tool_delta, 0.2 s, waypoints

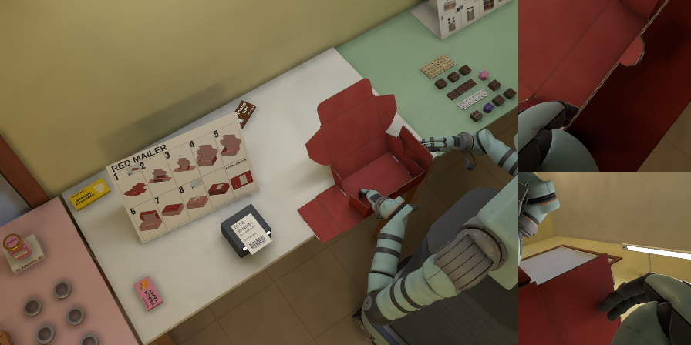R 519 1516 936, -92 39 7, -40 -88 -26, 56, tips 13 5 105, 17 73 106, 3 74 105. L 344 1611 768, -3 100 3, 45 4 -89, 81, tips 13 6 103, 18 -89 104, 3 -90 105. Base. Camera 2404, -1 87 49, 100 1 0

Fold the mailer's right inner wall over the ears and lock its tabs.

R501513524500505499501t500500500i500500500m501500500 L500503507496500500488t500500500i500500500m500512502 B500500500
